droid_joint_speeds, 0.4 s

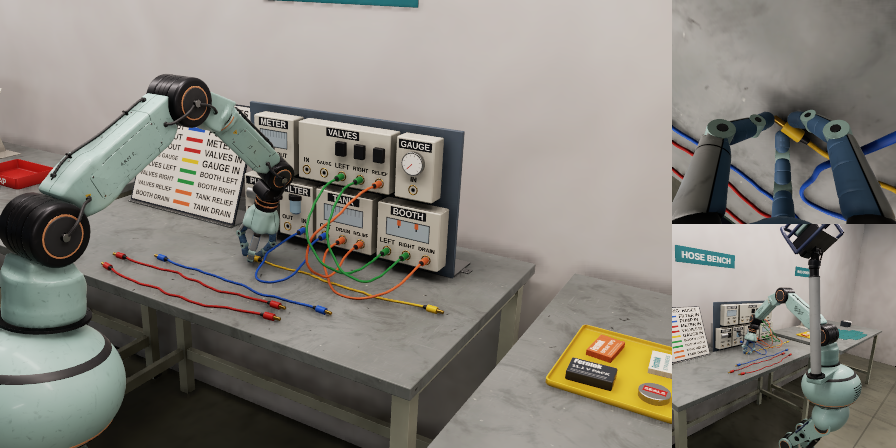R joints 6 46 79 24 51 69, 570 13 17, 0 31 -95, -3 -95 -31, 17, tips 0 -21 146, 15 5 146, -11 4 145. Torso joints 256. Base. Camera -787 -1092 748, 79 50 -35, 53 -85 1

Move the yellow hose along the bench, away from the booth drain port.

[-0.10, -0.07, 0.00, 0.00, 0.06, 0.10, 0.99, 0.000, 0.000, 0.000, 0.000, 0.000, 0.000, 0.000, 0.000, 0.000, 0.000, 0.000, 0.000, 0.000]
